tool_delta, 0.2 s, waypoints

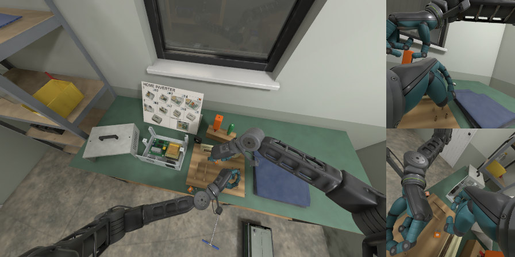R 126 626 195, 7 100 0, -100 7 -2, 10, tips 18 29 107, 18 65 108, 7 43 74, -10 40 66. L 230 672 120, 88 46 9, -16 49 -86, 0, tips 18 -38 106, 20 -52 107, 7 -45 65, -10 -42 57. Base. Head 11 59. Camera 827, 0 86 52, 100 0 0

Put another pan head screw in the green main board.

R502495499499501518501t500500500i500500500m500500500r500500500 L484489515511499484500t500497499i500504497m500500500r500500500 B500500500 E500500
